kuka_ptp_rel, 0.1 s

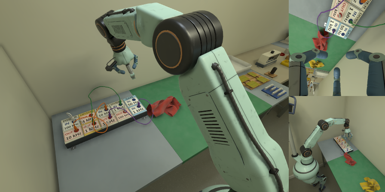R joints 18 32 64 -17 74 18, 547 -258 280, -5 -32 -94, 86 -50 12, 50, tips 0 -33 134, 28 17 133, -28 17 134. Torso joints 273. Base. Camera 136 206 671, 43 -62 -66, -81 -58 1

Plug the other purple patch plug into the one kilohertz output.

PTP_REL {A1 2.11, A2 0.19, A3 -0.23, A4 1.79, A5 0.43, A6 4.20}
GRIP(50.2)
